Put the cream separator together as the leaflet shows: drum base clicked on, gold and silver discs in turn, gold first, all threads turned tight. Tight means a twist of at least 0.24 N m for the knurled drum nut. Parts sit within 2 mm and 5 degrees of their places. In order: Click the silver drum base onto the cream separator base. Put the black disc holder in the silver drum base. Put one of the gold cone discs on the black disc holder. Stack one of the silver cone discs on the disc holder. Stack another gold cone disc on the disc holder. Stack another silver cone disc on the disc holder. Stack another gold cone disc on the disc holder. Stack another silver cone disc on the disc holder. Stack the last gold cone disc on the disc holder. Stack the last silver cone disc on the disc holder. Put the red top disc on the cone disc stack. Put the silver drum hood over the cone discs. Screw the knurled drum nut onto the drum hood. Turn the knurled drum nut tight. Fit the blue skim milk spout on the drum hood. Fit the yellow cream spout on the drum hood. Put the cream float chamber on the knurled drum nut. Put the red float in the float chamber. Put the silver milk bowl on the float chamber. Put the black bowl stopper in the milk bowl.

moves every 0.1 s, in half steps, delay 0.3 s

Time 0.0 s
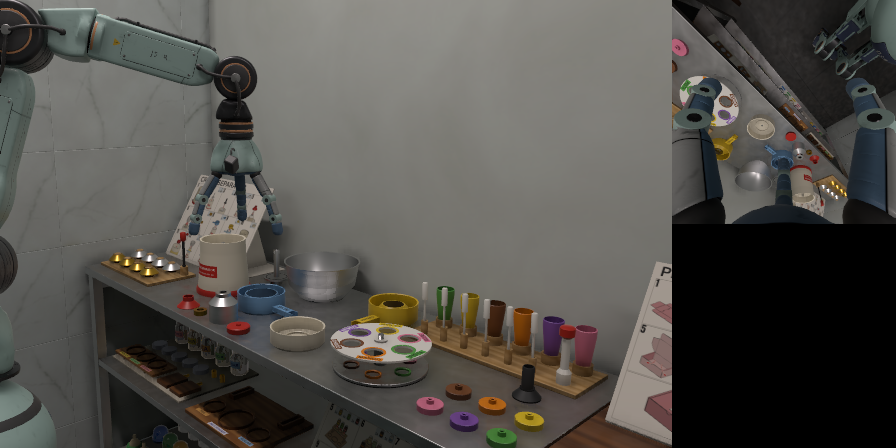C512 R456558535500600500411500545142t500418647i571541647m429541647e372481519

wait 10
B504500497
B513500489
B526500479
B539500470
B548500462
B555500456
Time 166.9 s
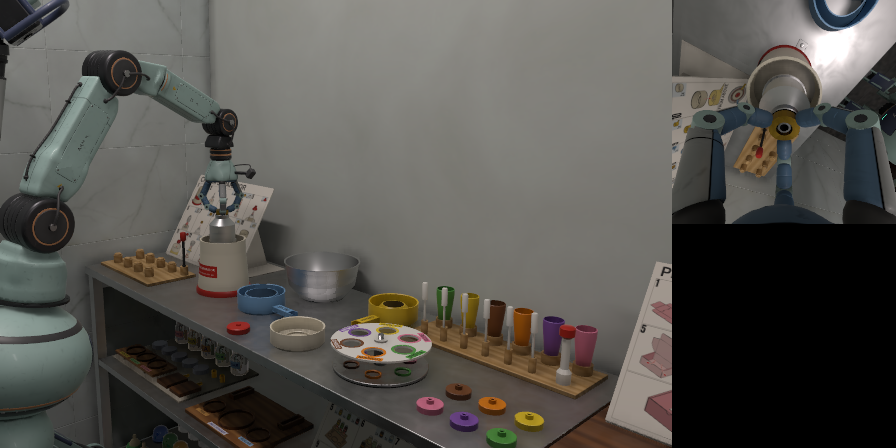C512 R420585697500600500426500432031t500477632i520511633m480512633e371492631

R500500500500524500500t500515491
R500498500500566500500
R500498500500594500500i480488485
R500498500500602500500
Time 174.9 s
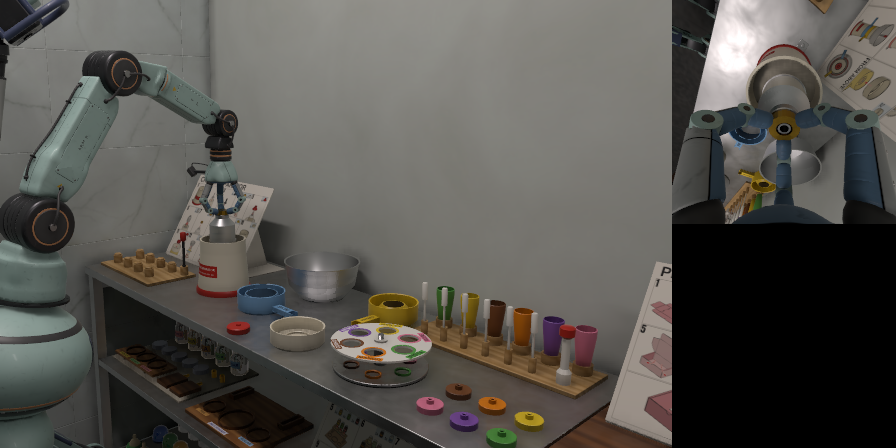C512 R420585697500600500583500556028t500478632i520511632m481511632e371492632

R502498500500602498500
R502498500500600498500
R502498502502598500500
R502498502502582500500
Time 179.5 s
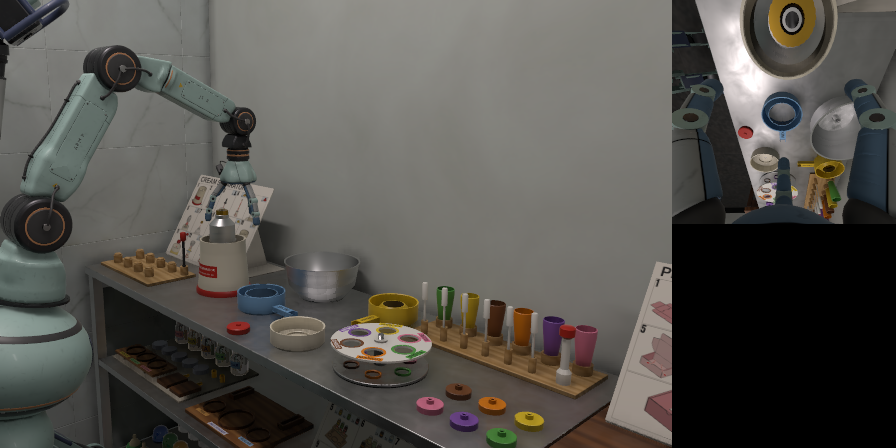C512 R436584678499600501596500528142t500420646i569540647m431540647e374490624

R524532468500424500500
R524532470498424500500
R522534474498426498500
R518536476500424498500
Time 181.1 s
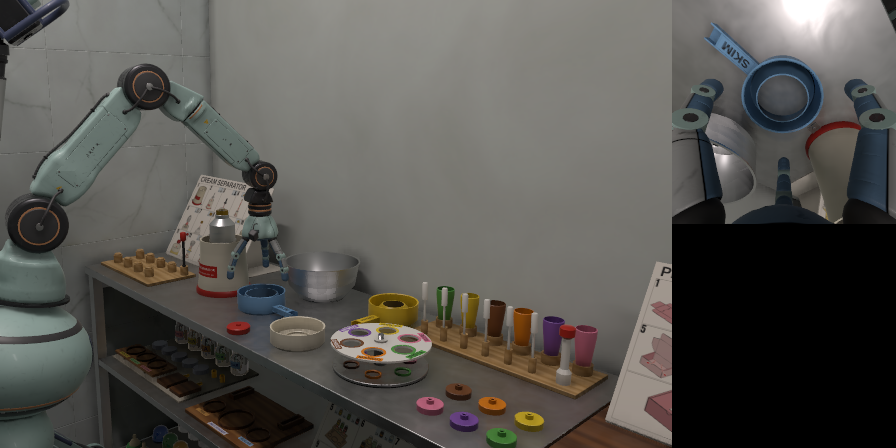C512 R451618658500600500410500545142t500420646i569540647m431540647e391501626

R500502500500496500500
hold
R500500500
hold
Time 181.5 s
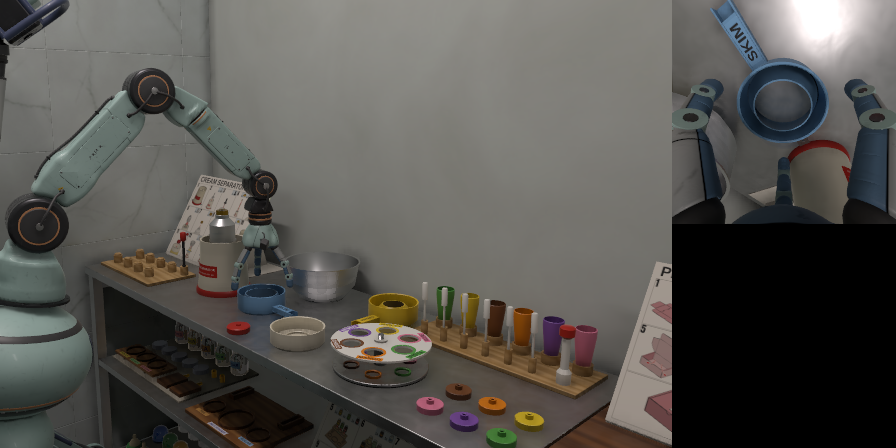C512 R451621658500600500404500528142t500420646i569540647m431540647e393502627

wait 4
R500502500
hold
hold
hold
R502510500
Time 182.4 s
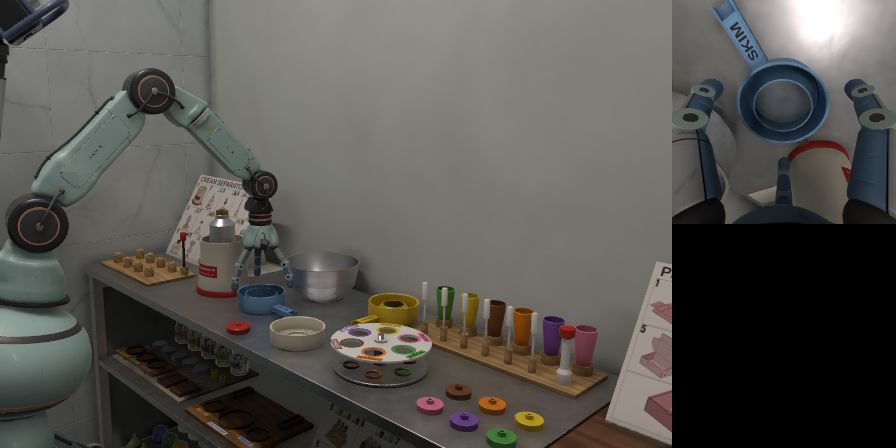C512 R451621658500600500404500528142t500420646i569540647m431540647e393502627

R504524500
R506536500
R504542500
R502536500
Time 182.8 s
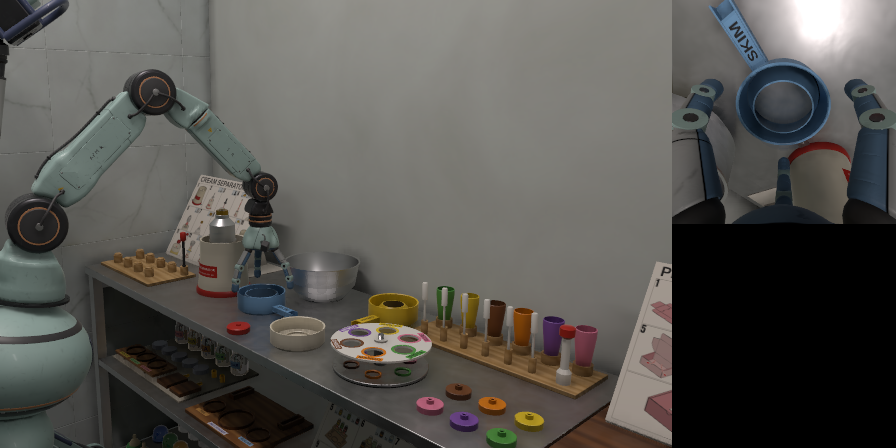C512 R452624658500600500404500528142t500420646i569540647m431540647e394504628

R498522500
R498510500
hold
hold
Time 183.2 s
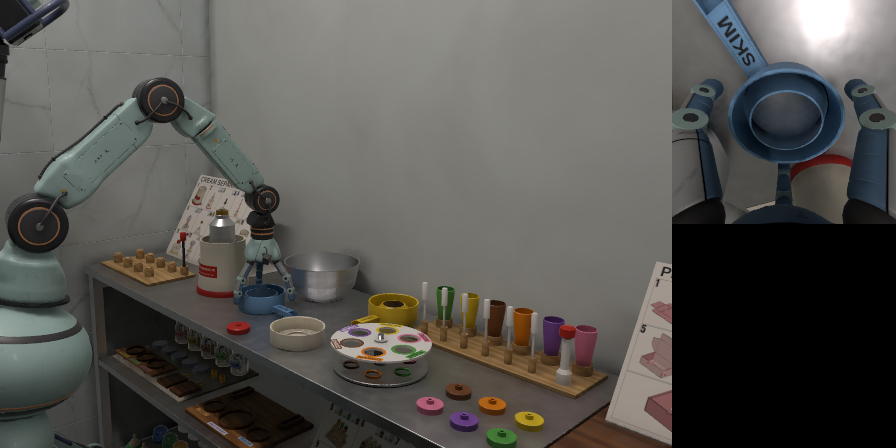C512 R452631658500600500404500528142t500420646i569540647m431540647e397508629

Rt500506500i495497500m505498500
Rt500512500i490494500m510495500
Rt500511500i490494500m510495500
Rt500509500i496498500m508495500
Rt500501500m499500500
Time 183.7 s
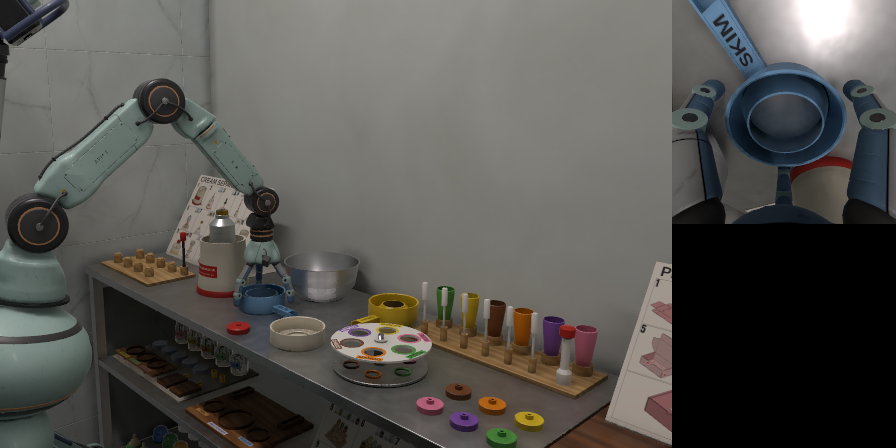C512 R452632658500600500404500528132t500426647i564537647m436537647e398508629

Rt500505502i485492502m514492502
Rt500517503i469482501m529483501
Rt500527502i459477497m541477497
Ri461479497m540480497
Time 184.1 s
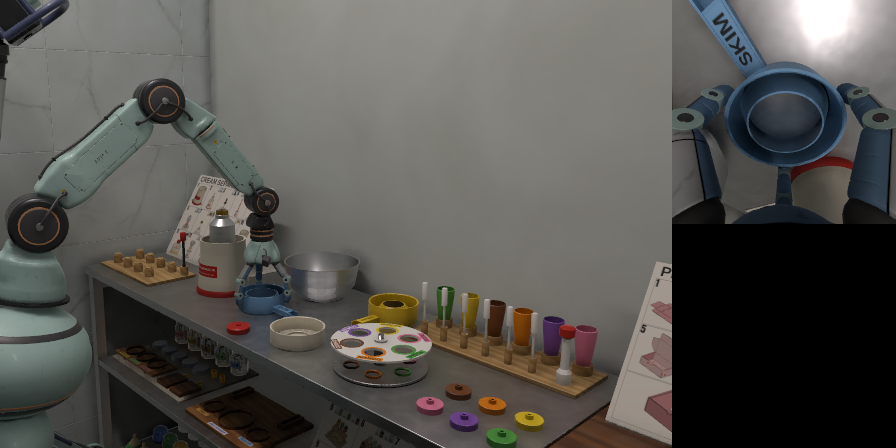C512 R452632658500600500404500528122t500432647i560534647m440534647e398508629

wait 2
R500488500500502500500i461479497
R500470500500506500500
R500440500500522500500
R500416502500540500500
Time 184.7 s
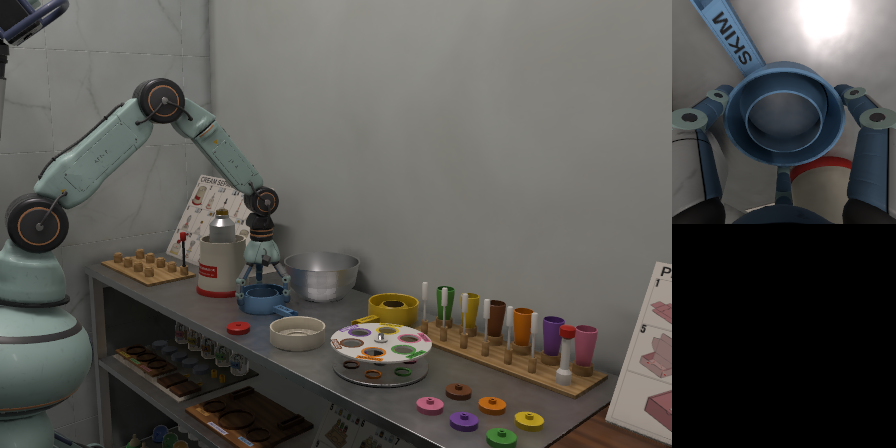C512 R452631658500600500404500529119t500433648i558533647m441533647e397507629

R498402504500554500500
R496396506500562500500
R492394510500566500500
R492396512500570500500
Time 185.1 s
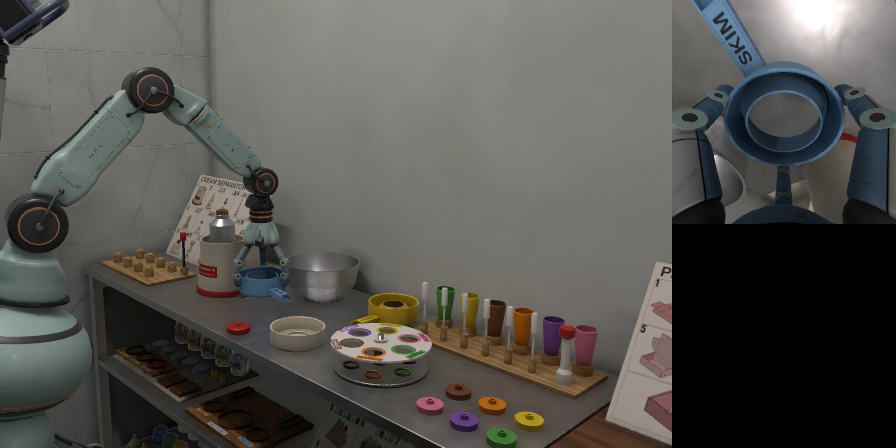C512 R452614658500600500416500554118t500433648i558533647m441533647e390499625

R488404514500572502500
R486410518500574502500
R484420522500574500500
R480430526500574500500
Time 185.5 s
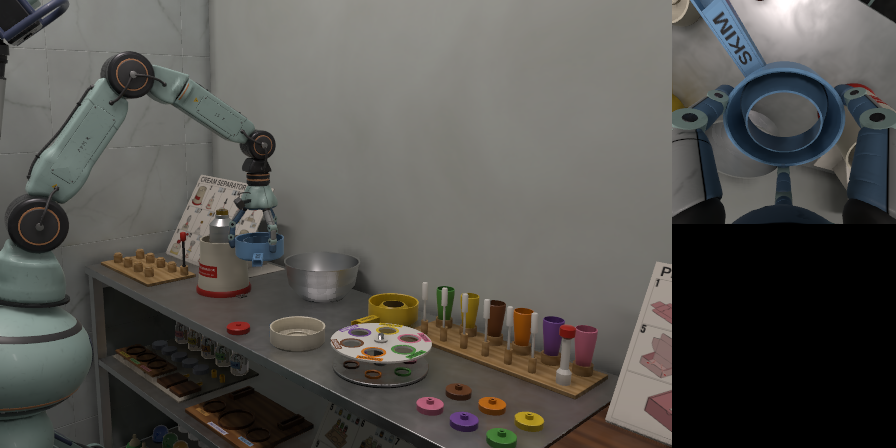C512 R450591660500600500454500589118t500433648i558533647m441533647e381492621

R478442528500574502500
R476452530500572502500i462478497
R474462534500574500500
R470470538500576500500
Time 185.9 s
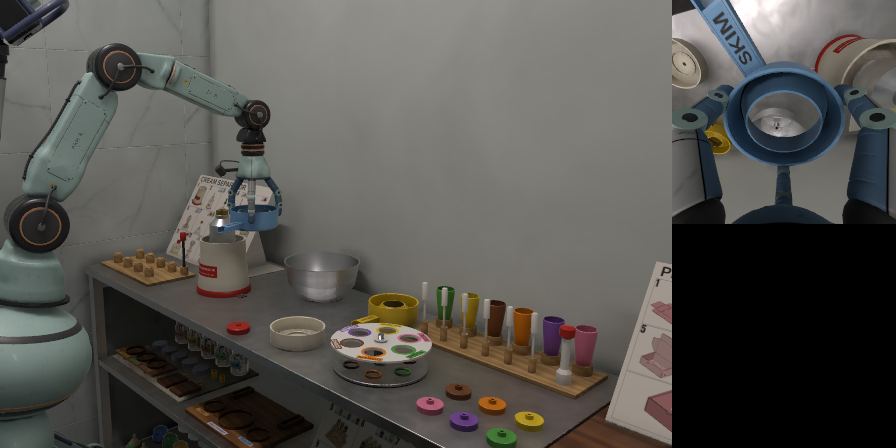C512 R445575666500600500510500599118t500433648i558533647m441533647e375489620

R468480540502574500500
R464490544502574500500
R454498558500572500500
R444504570500568500500
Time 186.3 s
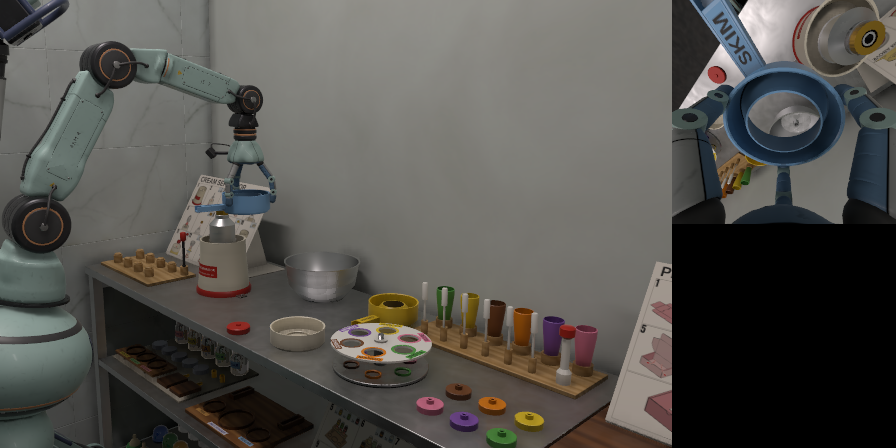C512 R439568674500600500562500578118t500433648i559533647m441533647e372488621

R440506574502568500500
R446504568502562500500
R458502550502546502500
R472502532502530502500
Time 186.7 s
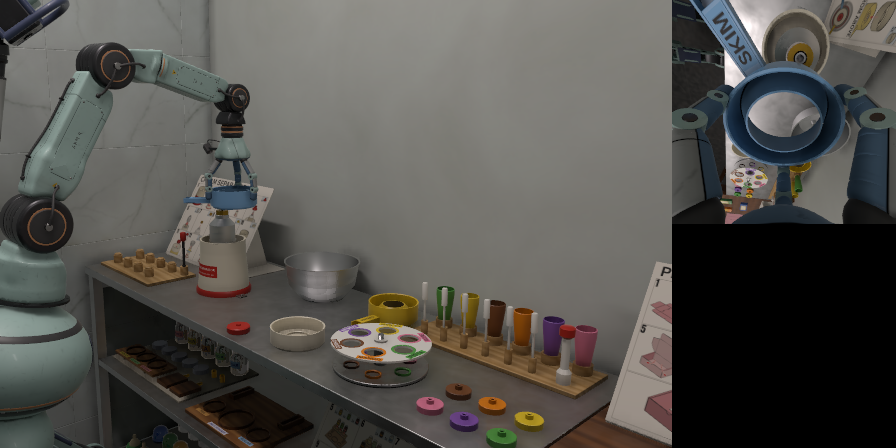C512 R429569686500600499591500541118t500433648i559533647m441533647e370488624

R486500516502518500500
R496500508500508500500
R498500502
hold
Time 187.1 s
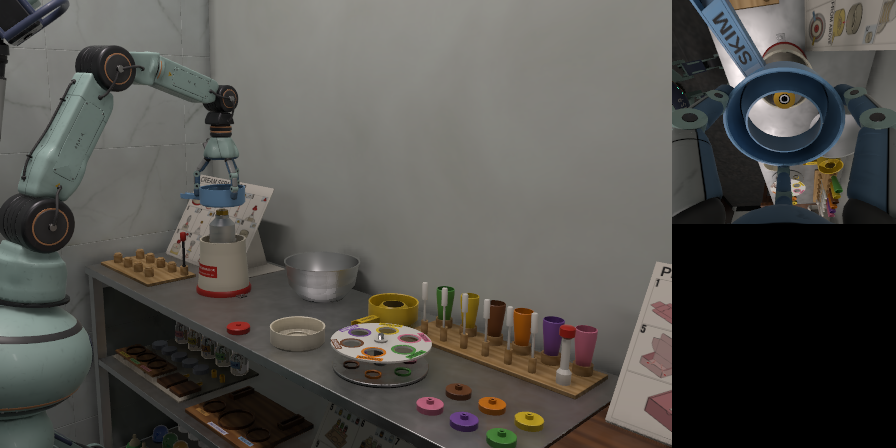C512 R420569696500600500600500509118t500433648i559533647m441533647e369490628

R500500500
hold
hold
R498512502
R498526502
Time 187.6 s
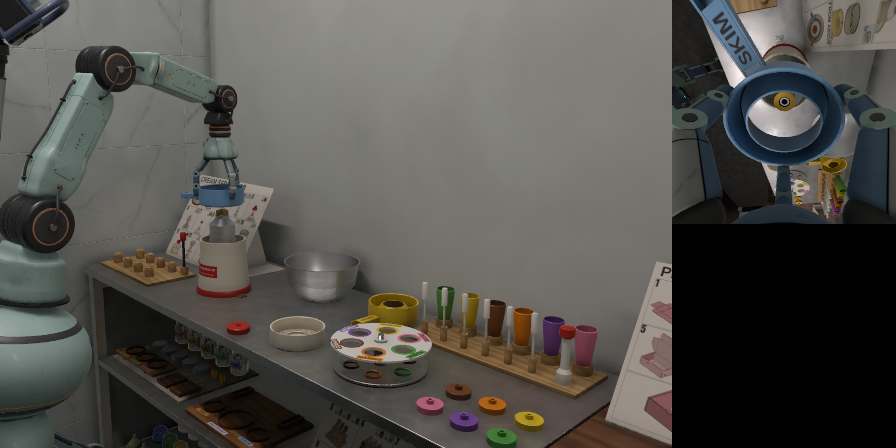C512 R420569697500600500600500508118t500433648i559533647m441533647e369490629

R500542502500502500500
R500554500
R500558498
R500558498
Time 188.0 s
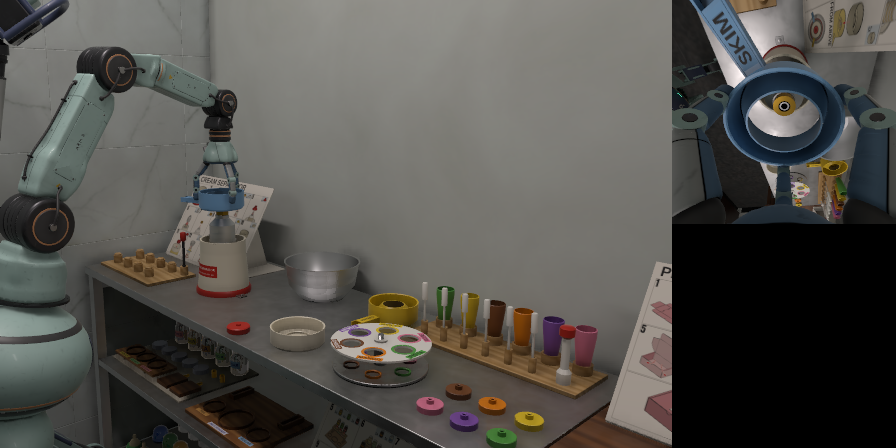C512 R420575697500600500600500508118t500433648i559533647m441533647e370491630

R500556500
R498554500
R498542500
R500526500
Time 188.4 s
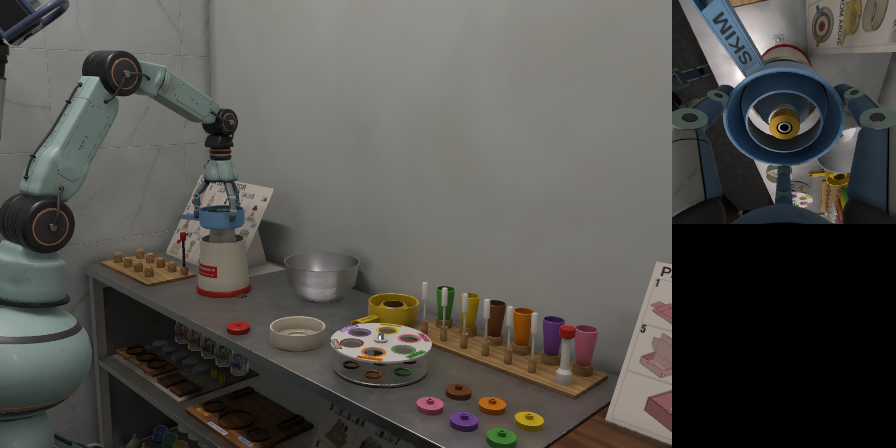C512 R420586697500600500600500507118t500433648i559533647m441533647e371492632

R500514500
R500508500
hold
hold
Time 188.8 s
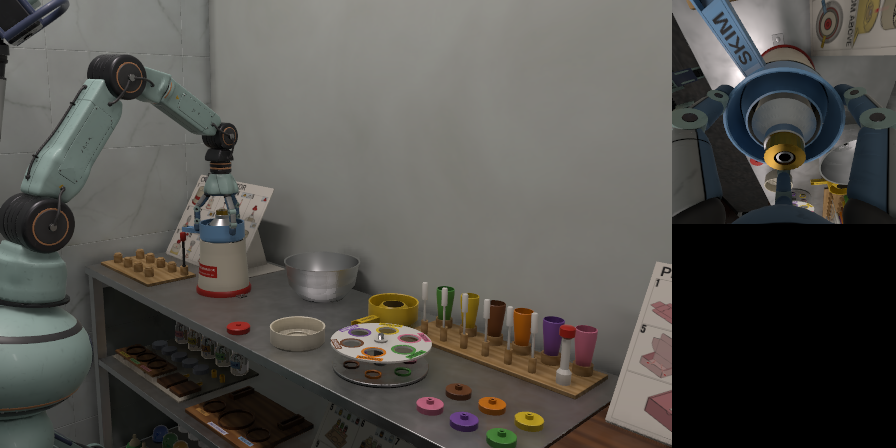C512 R420595697500600500600500507118t500433648i559533647m441533647e373494634

hold
R500502500
R502506500t500519501i470483500m531484500
Rt500506501i490494502m510495502
Rt500499500i501501500m499501500
Rt500497500i502502500m497502500
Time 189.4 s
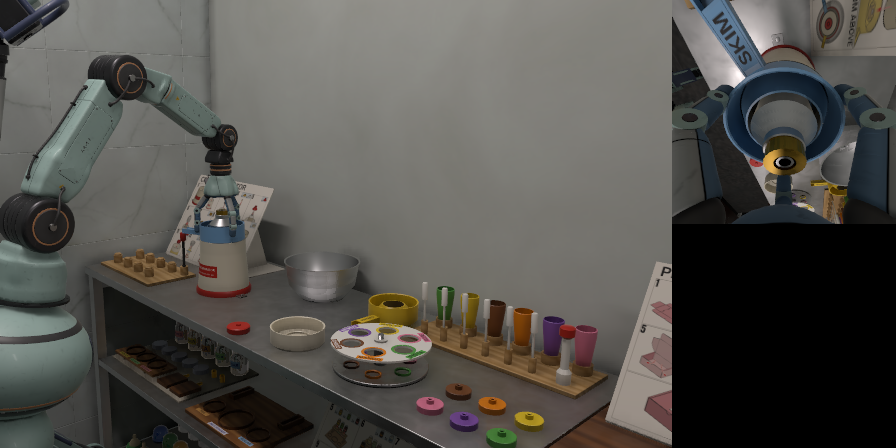C512 R420595697500600500600500507119t500433648i559533647m441533647e373494634

Rt500496500i504503500m496502500
Rt500492500i506505500m493504500
Rt500493499m495503500
Rt500496499m498502499
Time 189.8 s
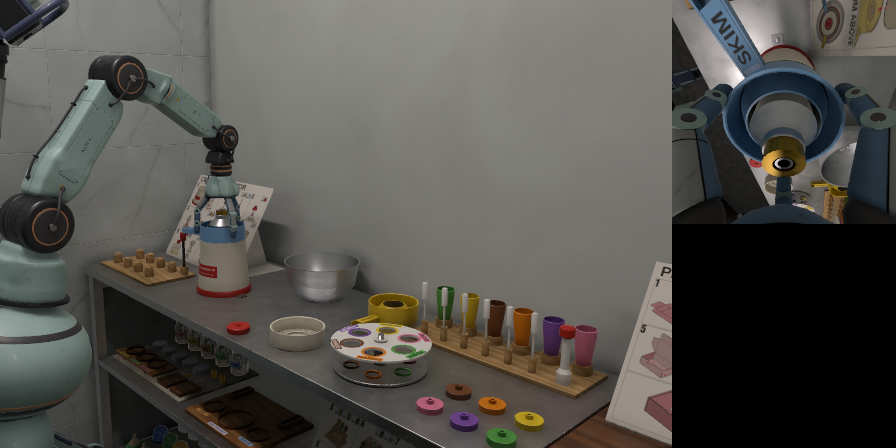C512 R420596697500600500600500507123t500430648i561534647m439534647e374495634

R500498500t500500499
R500486500
R500470500m499501500
R500448500
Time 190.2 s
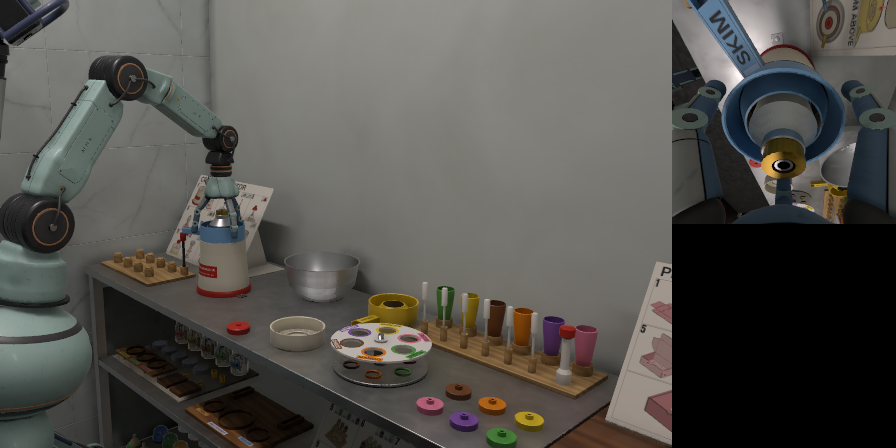C512 R420596697500600500600500507138t500422647i567539647m434538647e374495635

R500428500i500500499
R500428500
R498438500t500497500i503501500m498501500
R500456500
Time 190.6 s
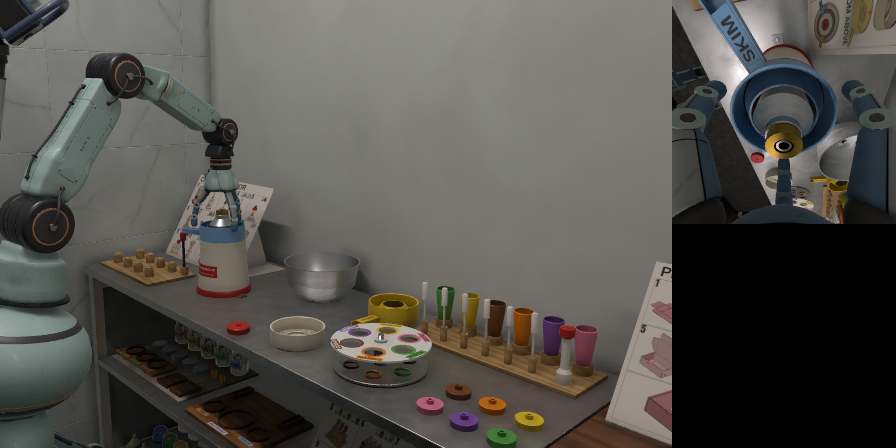C512 R420587697500600500600500507138t500423647i567539647m433539647e371492632

R500474500i502501500
R500488500
hold
hold
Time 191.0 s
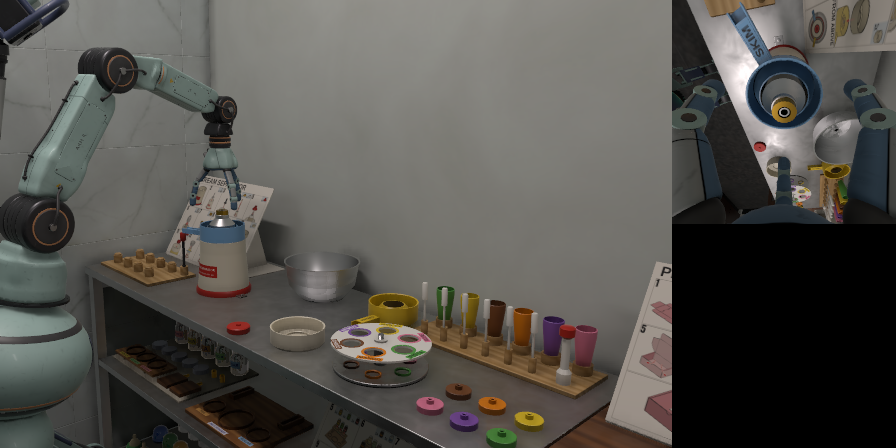C512 R420576697500600500600500507142t500421647i570540647m431540647e370490630

hold
B500497500
B501492500
B502487500
B503481500
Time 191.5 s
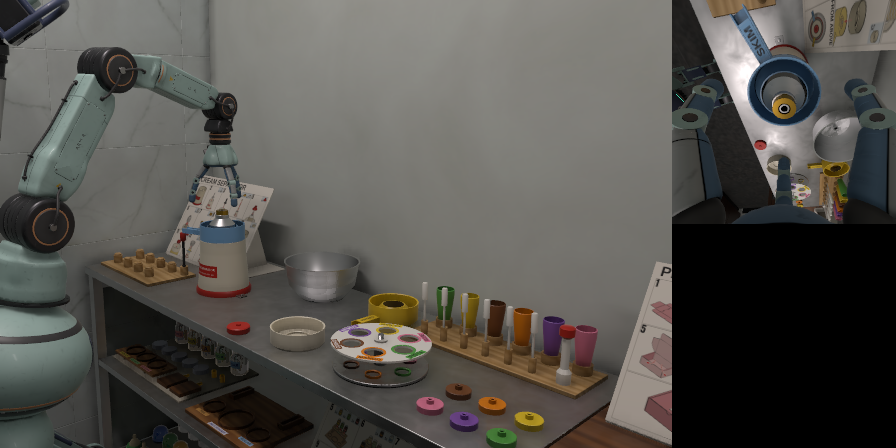C512 R420574697500600500600500507142t500420647i570540647m431540647e370490629

B504477500
B505473500
B505469500
B505467500
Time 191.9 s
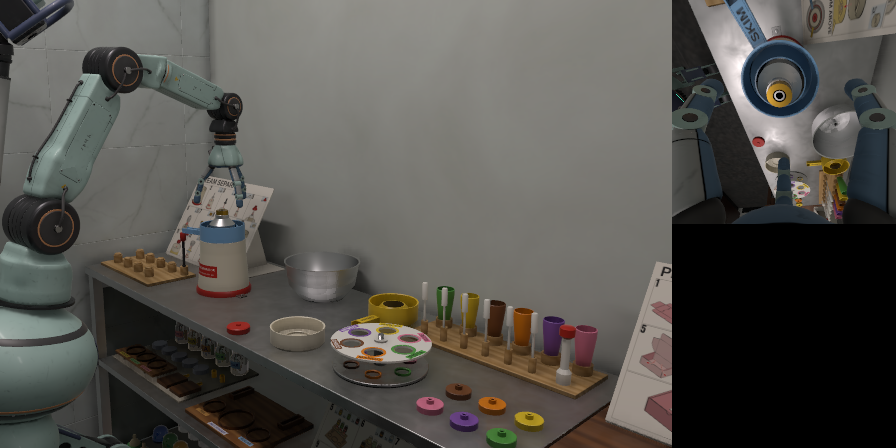C512 R426574692500600500600500507142t500420647i570540647m431540647e376490624

B506466500
B506465500
B506465500
B506465500
